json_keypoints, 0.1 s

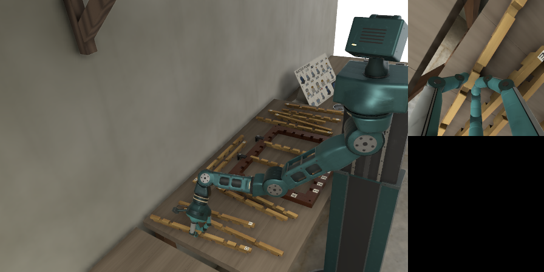R 321 -521 23, 2 -14 -99, -99 -13 0, 7, tips 0 -23 152, 6 3 146, -5 3 151. Base. Camera 1028 170 1072, -65 -55 -52, -58 81 -12
{"arm": {"points": [319.1, -505.1, 141.4, 334.8, -519.7, 22.6, 308.1, -523.2, 22.5], "thumb": [0.0, -23.3, 152.2], "index": [5.7, 3.3, 146.5], "middle": [-4.8, 2.7, 150.7]}, "base": [0.0, 0.0, 0.000]}

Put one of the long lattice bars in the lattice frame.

{"arm": {"points": [319.1, -505.2, 146.2, 345.6, -518.5, 27.4, 297.4, -524.8, 27.4], "thumb": [0.0, 10.6, 131.4], "index": [-20.6, -11.3, 121.9], "middle": [29.6, -16.9, 115.0]}, "base": [0.2, 0.0, 0.000]}
